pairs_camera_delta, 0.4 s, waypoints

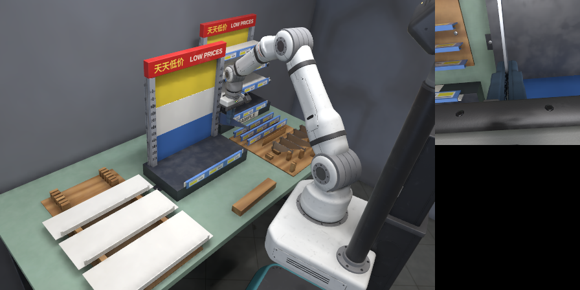R 55 -109 1514, -8 82 56, -70 36 -62, 2. Base. Camera 937, 8 -82 -57

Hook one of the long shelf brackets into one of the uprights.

position x=-7 y=-4 z=+5 rotation rx=+0.3 ry=+0.0 rz=-0.8 grip=-2 | base forward=+0 left=+0 turn_left=+0.0
